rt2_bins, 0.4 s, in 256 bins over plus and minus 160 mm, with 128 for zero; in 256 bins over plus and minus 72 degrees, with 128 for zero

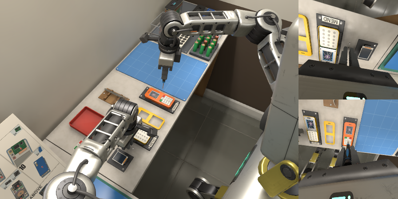R 480 -179 167, 0 0 -100, 52 -85 0, 16. L 436 67 27, 1 -1 -100, -19 98 -1, 7. Base. Camera 160 307 759, 38 -48 -79, -76 -65 3

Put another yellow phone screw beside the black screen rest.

0 128 128 128 128 128 128 255 139 118 143 128 128 128 235 128 128 128
